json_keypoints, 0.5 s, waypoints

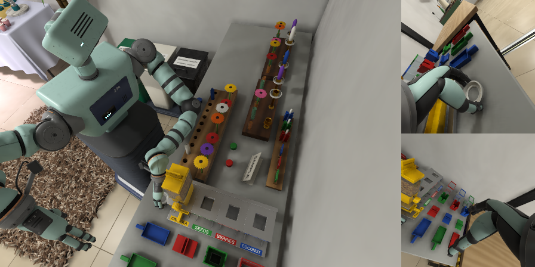R 429 -367 392, -2 6 -100, 100 -2 -2, 81, tips 13 -10 103, 18 89 104, 3 90 105. L 413 -169 13, 0 0 -100, -53 84 0, 49, tips 13 -8 104, 18 -69 105, 3 -69 105. Base. Camera 746 -256 898, -35 42 -84, 84 54 -7
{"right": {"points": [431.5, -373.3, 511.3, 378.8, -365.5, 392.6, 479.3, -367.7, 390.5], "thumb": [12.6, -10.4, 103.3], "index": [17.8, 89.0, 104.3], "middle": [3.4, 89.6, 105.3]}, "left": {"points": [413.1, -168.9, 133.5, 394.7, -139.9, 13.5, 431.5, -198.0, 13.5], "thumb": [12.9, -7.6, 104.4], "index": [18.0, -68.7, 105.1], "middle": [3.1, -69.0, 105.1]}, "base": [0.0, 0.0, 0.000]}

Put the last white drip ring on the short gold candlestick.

{"right": {"thumb": [12.6, -10.3, 103.3]}, "left": {"points": [412.5, -168.5, 163.2, 398.1, -145.8, 43.2, 426.9, -191.4, 43.2], "thumb": [12.8, -21.1, 103.3], "index": [17.9, -61.9, 104.2], "middle": [3.6, -62.5, 104.1]}, "base": [0.0, -0.1, 0.000]}
